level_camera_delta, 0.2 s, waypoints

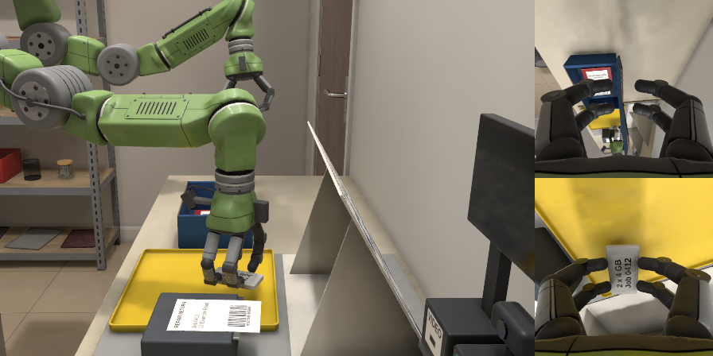R -47 397 771, 0 100 0, 35 0 94, 36, tips 19 -27 131, 18 25 131, -18 25 130, -18 -26 130. L -41 228 1285, 14 96 -26, 99 -13 3, 26, tips 19 21 130, 18 -21 131, -18 -21 130, -18 21 131. Base. Camera 456, 0 29 96, 100 -1 0

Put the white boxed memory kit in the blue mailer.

R485478535500494500485t500505497i500490496m500490496r500511496 L501500499i500500500m500500500r500499500 B500500500
